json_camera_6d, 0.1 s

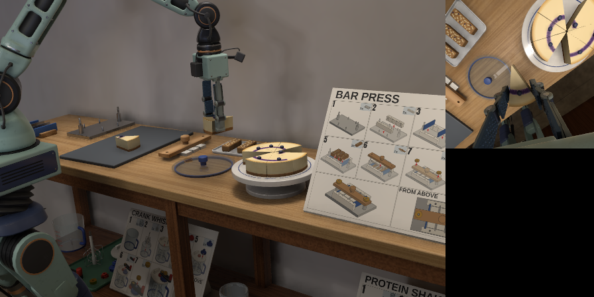R -21 -73 1505, 7 95 30, 45 23 -86, 48. Base. Camera 538, -8 -95 -29
{"arm": {"position": [-0.021, -0.073, 1.505], "rotation": [0.891, -0.193, 0.411, 0.449, 0.235, -0.862], "gripper": 0.048}, "base": [0.000, 0.000, 0.000]}

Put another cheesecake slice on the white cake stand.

{"arm": {"position": [0.005, -0.056, 1.455], "rotation": [0.965, -0.136, 0.224, 0.253, 0.264, -0.931], "gripper": 0.048}, "base": [0.000, 0.000, 0.000]}
